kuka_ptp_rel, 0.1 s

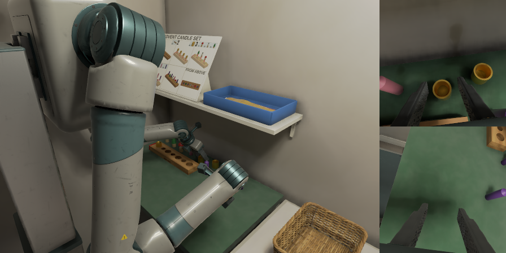R joints -20 8 11 124 40 -96 -92, 336 -213 97, 18 47 -87, 98 1 21, 59. L joints 13 9 -33 87 -6 -64 37, 635 117 36, 57 1 -82, 2 -100 0, 58. Torso joints 915. Base. Camera -149 -649 705, 61 68 -41, 74 -67 0

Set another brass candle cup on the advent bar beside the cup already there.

R: PTP_REL {A1 0.03, A2 0.01, A3 0.01, A4 0.04, A5 0.02, A6 -0.06, A7 0.04}
L: PTP_REL {A1 -0.01, A2 -0.04, A3 0.07, A4 -0.04, A5 -0.01, A6 0.02, A7 -0.07}
